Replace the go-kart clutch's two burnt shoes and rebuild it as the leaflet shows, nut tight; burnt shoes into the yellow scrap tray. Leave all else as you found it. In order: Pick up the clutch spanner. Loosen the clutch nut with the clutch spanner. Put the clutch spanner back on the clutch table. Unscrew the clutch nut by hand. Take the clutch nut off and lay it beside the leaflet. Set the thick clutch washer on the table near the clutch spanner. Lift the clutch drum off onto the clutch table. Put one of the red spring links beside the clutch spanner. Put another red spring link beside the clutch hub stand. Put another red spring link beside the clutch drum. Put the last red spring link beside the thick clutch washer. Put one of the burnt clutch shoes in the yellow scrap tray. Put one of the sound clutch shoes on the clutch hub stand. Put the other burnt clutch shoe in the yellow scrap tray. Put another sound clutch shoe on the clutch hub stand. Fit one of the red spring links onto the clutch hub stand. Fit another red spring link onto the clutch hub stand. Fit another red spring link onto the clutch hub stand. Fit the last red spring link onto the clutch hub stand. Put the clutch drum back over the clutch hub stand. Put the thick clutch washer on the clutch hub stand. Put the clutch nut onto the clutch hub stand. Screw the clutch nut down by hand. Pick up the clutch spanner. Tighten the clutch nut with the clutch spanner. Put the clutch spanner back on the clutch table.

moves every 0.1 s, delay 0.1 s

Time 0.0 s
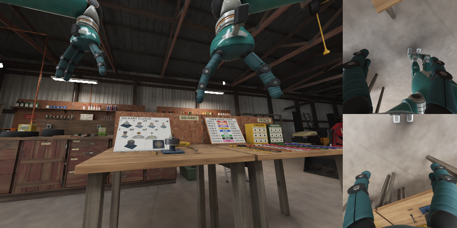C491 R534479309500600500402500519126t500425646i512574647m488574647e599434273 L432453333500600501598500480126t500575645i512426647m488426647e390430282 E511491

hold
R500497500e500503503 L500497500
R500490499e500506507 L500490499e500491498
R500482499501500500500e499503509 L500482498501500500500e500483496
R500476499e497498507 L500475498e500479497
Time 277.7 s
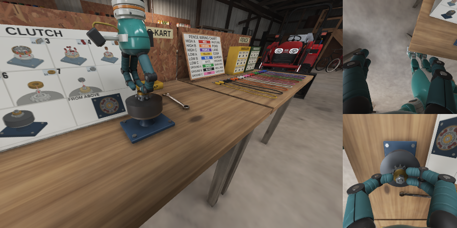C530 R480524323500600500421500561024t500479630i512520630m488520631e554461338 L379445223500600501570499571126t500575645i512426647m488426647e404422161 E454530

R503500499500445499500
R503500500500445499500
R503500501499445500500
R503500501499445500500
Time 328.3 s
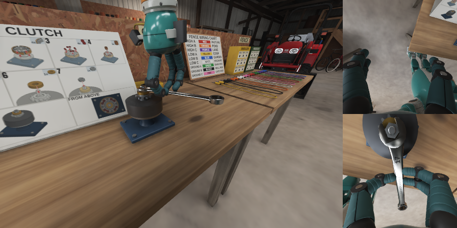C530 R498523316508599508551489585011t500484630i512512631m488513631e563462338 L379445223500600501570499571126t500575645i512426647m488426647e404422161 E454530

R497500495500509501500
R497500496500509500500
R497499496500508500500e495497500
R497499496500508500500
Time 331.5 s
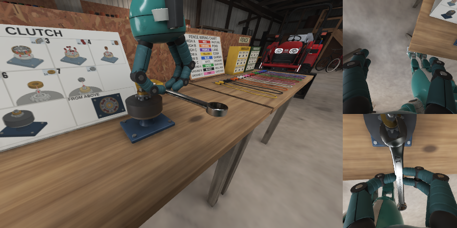C530 R499518308509599506569489572011t500484630i512513632m488513631e553418324 L379445223500600501570499571126t500575645i512426647m488426647e404422161 E454530

R499492521500470500500e518514509
R497493522500470500500e517513508
R495495522500470500500
R493495522500470500500
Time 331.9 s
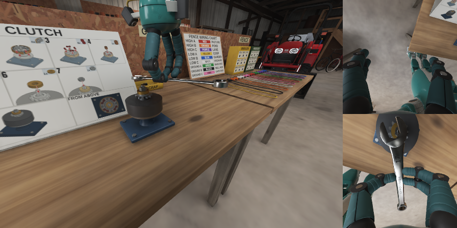C530 R498514318506599509531489594011t500485630i512513632m488513631e560423327 L379445223500600501570499571126t500575645i512426647m488426647e404422161 E454530

R493496523500469500500
R493497523500469500500
R492497523500470500500e506505502
R492497522500470500500e502503501
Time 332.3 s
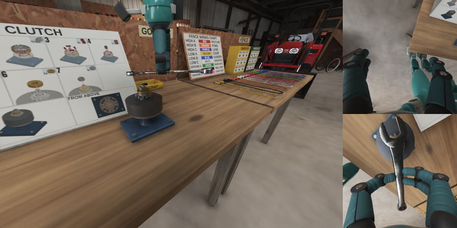C530 R494512328501599511485489598011t500485630i512513632m488513631e563426329 L379445223500600501570499571126t500575645i512426647m488426647e404422161 E454530

R492497521500470501500e501504501
R493500519500470500500e503506503
R492498519501469500500e501507503
R493498517500470500500e502507503
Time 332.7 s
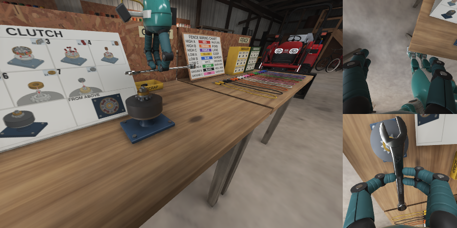C530 R491512337496599510443489582011t500485630i512513632m488513631e564429330 L379445223500600501570499571126t500575645i512426647m488426647e404422161 E454530

R495498515500471501500e503503501
R497501511500474500500
R498503506500479500500
R499502503500487500500
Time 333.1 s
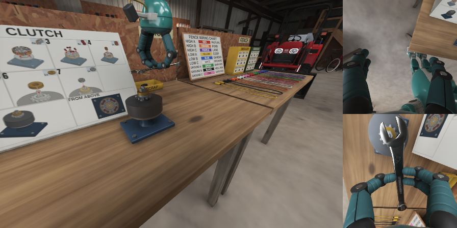C530 R488512342492599508415489552011t500485630i512513632m488513631e564431330 L379446223500600501570500571126t500575645i512426647m488426647e404422161 E454530

hold
hold
hold
R500501501500499501500
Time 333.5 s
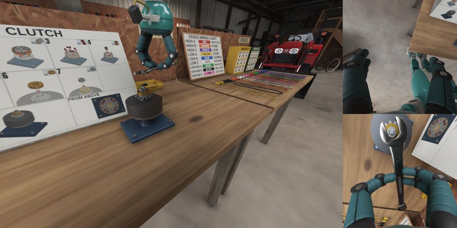C530 R488513343491599507412489546011t500485630i512513632m488513631e564432330 L379445223500600501570499571126t500575645i512426647m488426647e404422161 E454530

R500507505501498502500t500512493i500490494m500488492
R501513509501498503500
R502516510501498504500
R502517510501498504500i500489494
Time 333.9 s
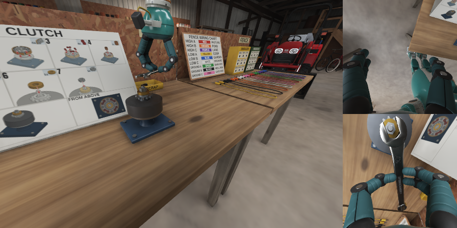C530 R489517346488599508411486543011t500485630i512513631m488513631e566434331 L379445223500600501570499571126t500575645i512426647m488426647e405422161 E454530

R501515506
R500513502
R500507500
R500502500
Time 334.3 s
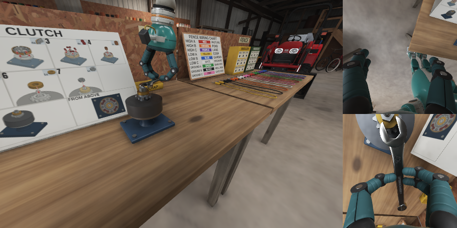C530 R489523348485599508411483542011t500484630i512513632m488513631e566437332 L379445223500600501570499571126t500575645i512426647m488426647e404422161 E454530

hold
hold
R500499499
R499499497499500498500
R499499496
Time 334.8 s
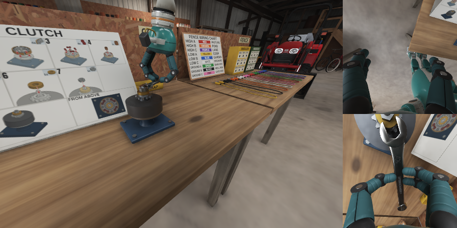C530 R489523347486599508411484542011t500484630i512513632m488513631e565437332 L379445223500600501570499571126t500575645i512426647m488426647e404422161 E454530

R499500495499500499500
R499500494
R498499493
R500499500
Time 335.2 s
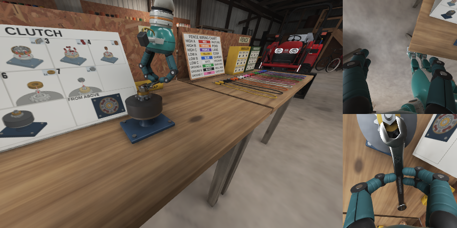C530 R489523346487599507411485542011t500484630i512513631m488513631e565436332 L379445223500600501570500571126t500575645i512426647m488426647e404422161 E454530

hold
hold
hold
hold
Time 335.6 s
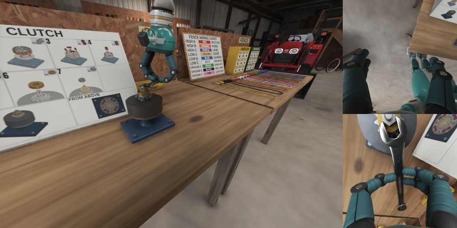C530 R489523346487599507410485542011t500484630i512513632m488513631e565437332 L379445223500600501570499571126t500575645i512426647m488426647e405422161 E454530

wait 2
R500499499
hold
R500500498
R499500498
R498500498
R497499498
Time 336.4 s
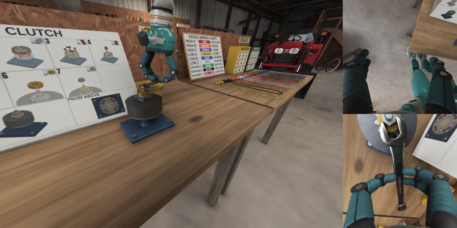C530 R489523346487599507411485542011t500484630i512513631m488513631e565437332 L379445223500600501570500571126t500575645i512426647m488426647e404422161 E454530

R497499497
R498499496
R499499495
R499499499
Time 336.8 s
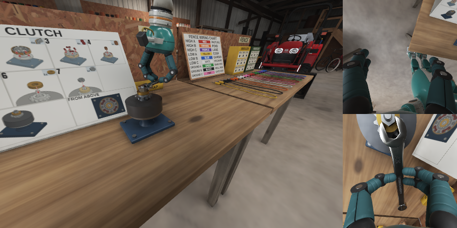C530 R488523346487599507410485542011t500484630i512513631m488513631e565437332 L379445223500600501570500571126t500575645i512426647m488426647e404422161 E454530

R499499500
hold
hold
hold
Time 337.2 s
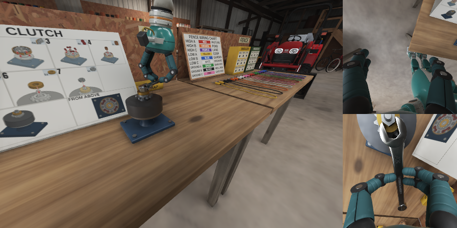C530 R488523346487599507410485542011t500484630i512512631m488513631e565437332 L379445223500600501570500571126t500575645i512426647m488426647e404422161 E454530

hold
R500500499
R501500498
R502500497501501500500
hold
R499500497
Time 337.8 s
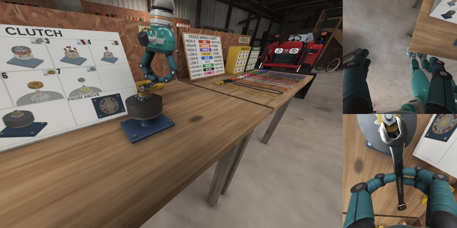C530 R489523346487599508411485543011t500484630i512513632m488513631e565437332 L379445223500600501570500571126t500575645i512426647m488426647e405422161 E454530

R497500498
R496500497
R496499496
R498499495
